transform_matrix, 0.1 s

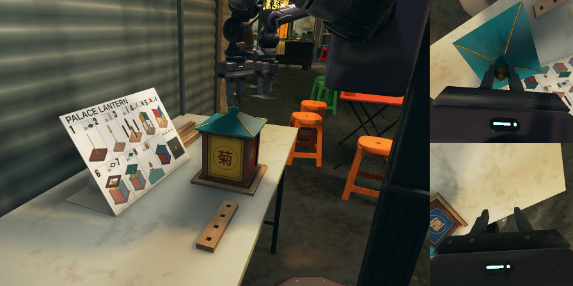R 432 -341 1030, 0 0 -100, -26 -97 0, 52. L 402 30 1069, 0 0 -100, 41 91 0, 27. Base. Camera 17 875 1295, 44 -82 -37, -88 -48 2
right matrix: 0.965 -0.261 0.002 0.432 -0.261 -0.965 0.003 -0.341 0.001 -0.004 -1.000 1.030; gripper: 0.052
left matrix: -0.913 0.408 -0.005 0.402 0.408 0.913 -0.001 0.030 0.004 -0.003 -1.000 1.069; gripper: 0.027
base: 0.000 0.000 0.000

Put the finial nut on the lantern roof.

right matrix: 0.965 -0.261 0.002 0.432 -0.261 -0.965 0.004 -0.341 0.001 -0.004 -1.000 1.030
left matrix: -0.913 0.408 -0.003 0.402 0.409 0.913 -0.001 0.030 0.002 -0.002 -1.000 1.065; gripper: 0.000
